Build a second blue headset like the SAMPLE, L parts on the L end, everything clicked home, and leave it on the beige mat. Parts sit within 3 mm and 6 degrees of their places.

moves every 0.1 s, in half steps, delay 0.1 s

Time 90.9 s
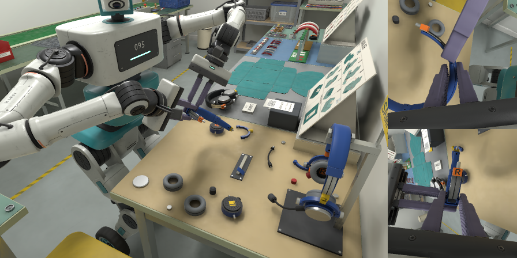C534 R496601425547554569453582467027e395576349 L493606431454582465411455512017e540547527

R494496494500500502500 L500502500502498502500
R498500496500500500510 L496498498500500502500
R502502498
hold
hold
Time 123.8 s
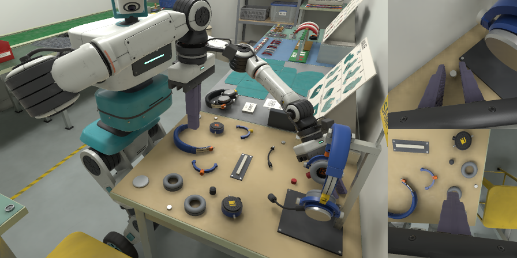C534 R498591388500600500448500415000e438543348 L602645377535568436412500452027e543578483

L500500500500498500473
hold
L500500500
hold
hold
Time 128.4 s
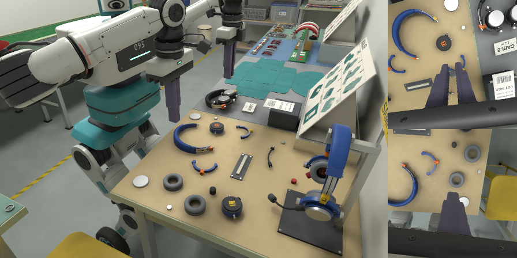C534 R484591396500600500448500415000e425543356 L529591469501600500552500585013e533532543

hold
hold
hold
hold
L482528484504498510500
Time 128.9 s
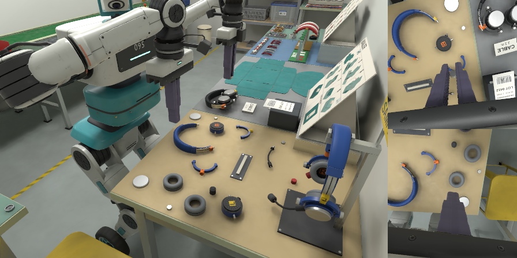C534 R485591396500600500448500415000e425543355 L529591468500600500552500585013e533532543

L462556468510496520500
L448578456516494534500
L440588452520492546500
L438594451524492552500e517568400
L438594451526492552500e507578392
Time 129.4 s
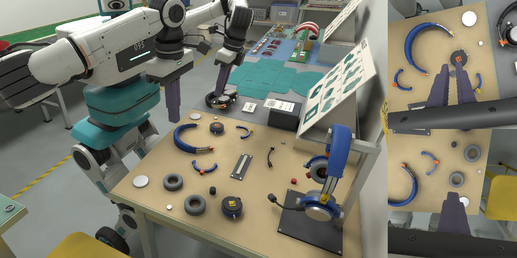C534 R485591396500600500448500415000e425543356 L517609458470594514547502588013e538544521

L438594451526492550500
L442594452524492544500
L454596462516494532500
L466594472510496518500
L484574486504498508500
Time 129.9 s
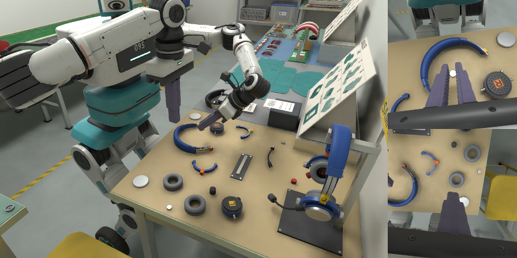C534 R485591396500600500448500415000e425543356 L502633447436571529542500591013e536566499

L496548496
L502524500
hold
hold
L502500500500500498513
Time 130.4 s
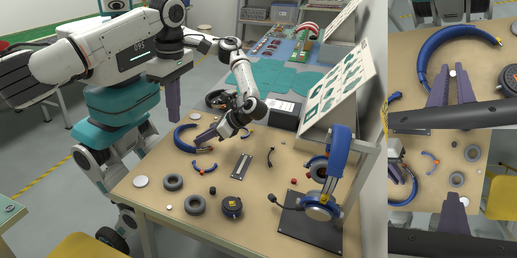C534 R485591396500600500448500415000e425543356 L500645445433568530541500591013e533575495

hold
hold
hold
hold
hold
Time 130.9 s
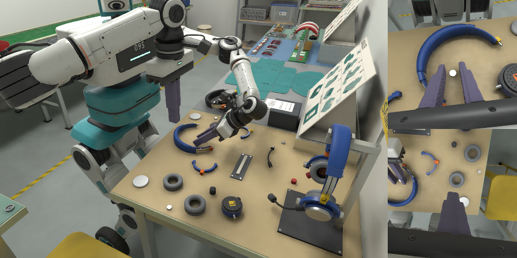C534 R485591396500600500448500415000e425543356 L500645445434569530541500591026e533575495

L502496498500498500500
L514476484500496498500
R498498496 L522454466502492494540e492470480
R488484478e480490496 L506452440504476482540e492454478
R474470458e456478494 L483464420506458472540e496446486
R464458444e440472494 L471474418506446468540
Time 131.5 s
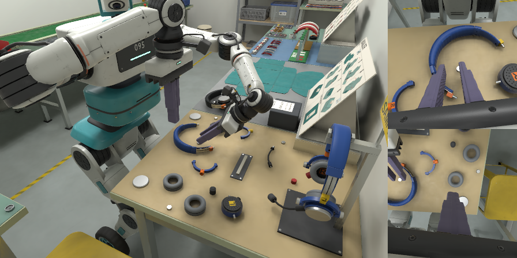C534 R484590394500600500448500415000e423542355 L503637438436573525532496595026e532569492

R461454438e438474497 L469482426506442468540
R468460446e450478500 L469488432504442472535
R476470460e464482502 L469492434502440476500
R486484478e482490502 L467492434498438478500
L465494430496438480500
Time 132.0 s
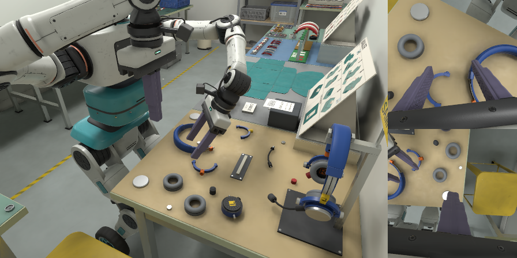C534 R475578379500600500448500415000e408536354 L494632415455589495471490595076e530550490

L461498422494438484500
L457504418492444488500
L463514432494464494500
L472522452498484498500
L486516476
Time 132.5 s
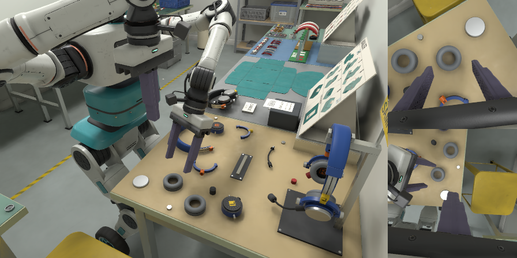C534 R474578379500600500448500415000e408536355 L484633397472593475432499573076e521542481

L496506492
hold
hold
L494528494498500500500
L486552488
